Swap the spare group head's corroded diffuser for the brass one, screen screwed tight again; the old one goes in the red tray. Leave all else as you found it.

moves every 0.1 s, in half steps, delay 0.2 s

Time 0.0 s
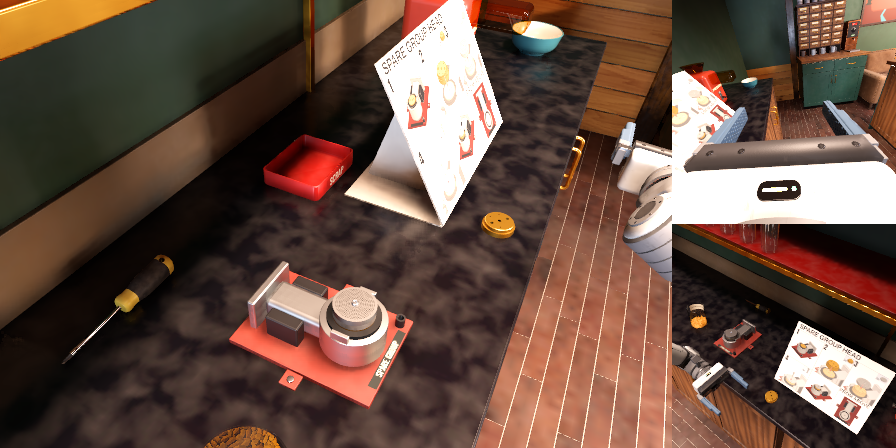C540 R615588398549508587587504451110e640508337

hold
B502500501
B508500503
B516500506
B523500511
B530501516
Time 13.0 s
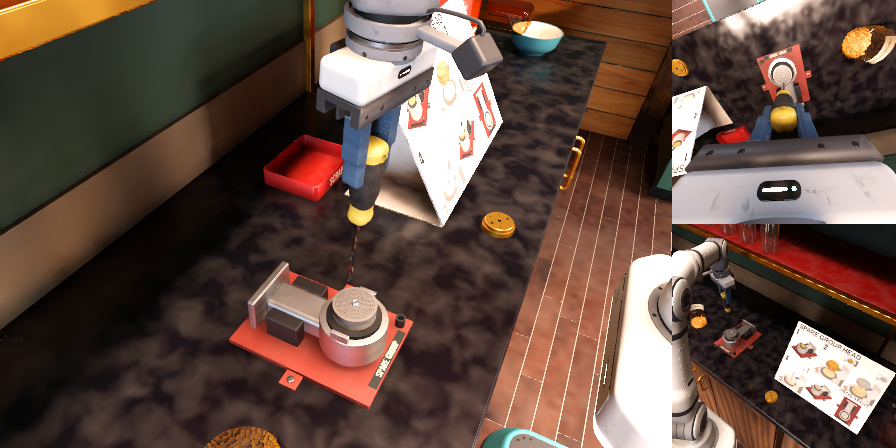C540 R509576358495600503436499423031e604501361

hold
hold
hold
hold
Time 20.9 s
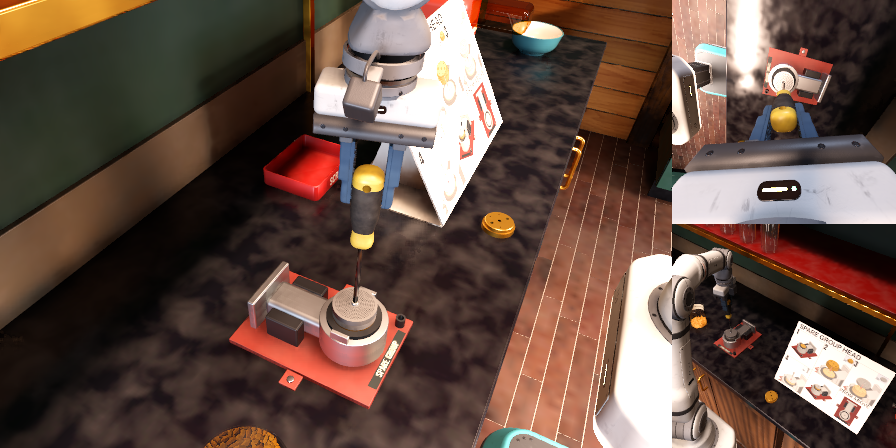C540 R510584359497600499401497517031e602501362

R498506500502404498500
R496506500502382498500
R498506498502380498500
R498506498502380498500
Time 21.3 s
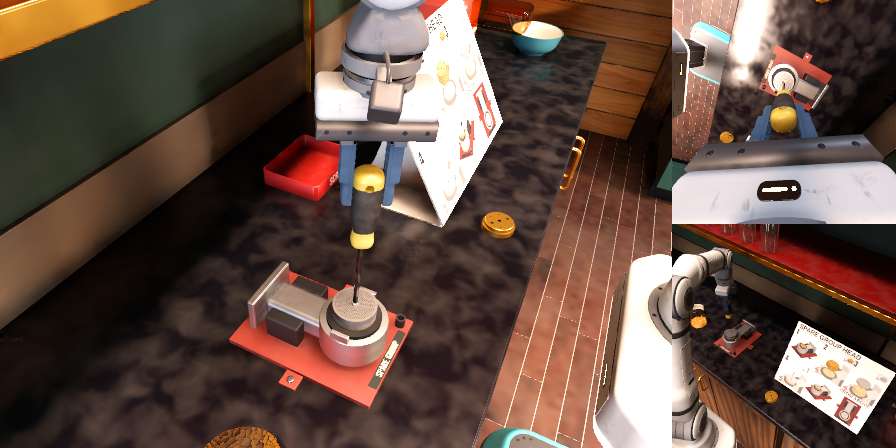C540 R510584359498600499401498485031e601501362

R498506498502380498500
R498506498504378496500
R498506496504378498500
R500506498502380498500
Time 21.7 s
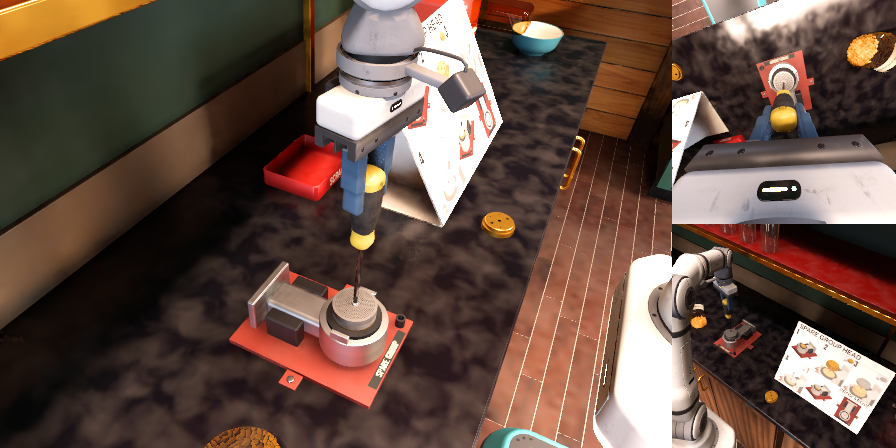C540 R510584359500600500455500411031e600502362

R500506498502380498500
R500506498504378498500
R500506496504378498500
R502506498504378498500
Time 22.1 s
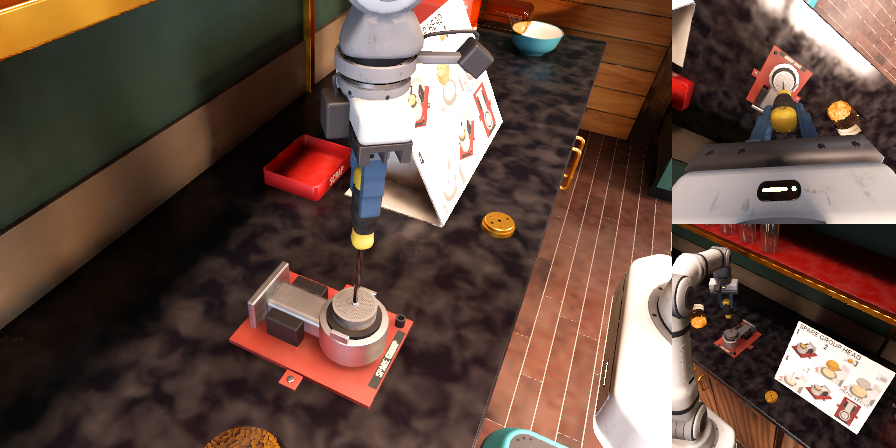C540 R510584358500600501528501404031e600502361

R502506498502380498500
R502506500502380498500
R502506500502378498500
R502506500502378498500
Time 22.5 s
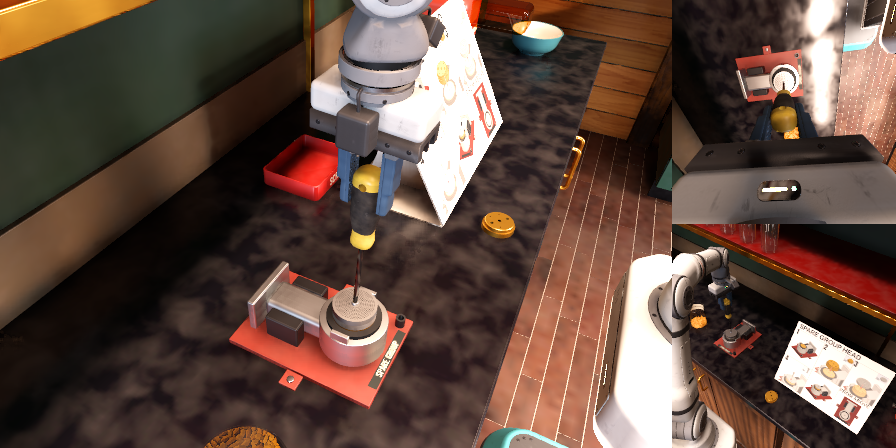C540 R510584358499600503591503459031e601502361

R502506500502380498500
R500506500502380498500
R500506502502378498500
R500506502502378498500
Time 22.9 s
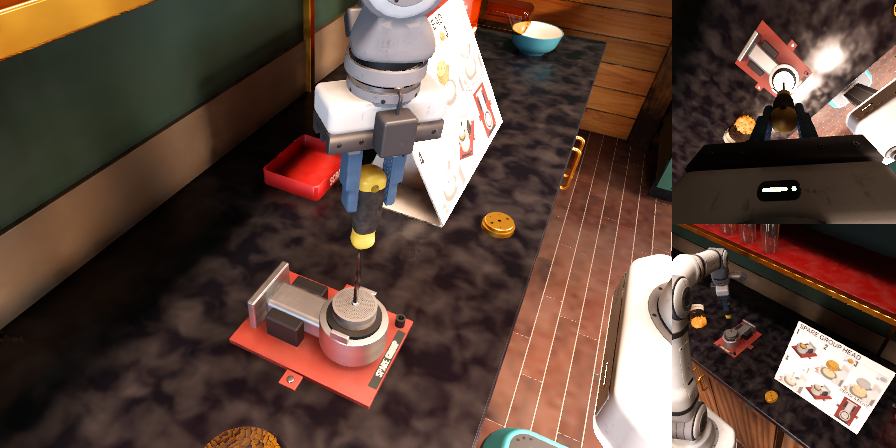C540 R511584358497600503591502542031e602501361

R500504502502386498500
R500496500502426498500
R500488500500478500500
R500488498498542500500
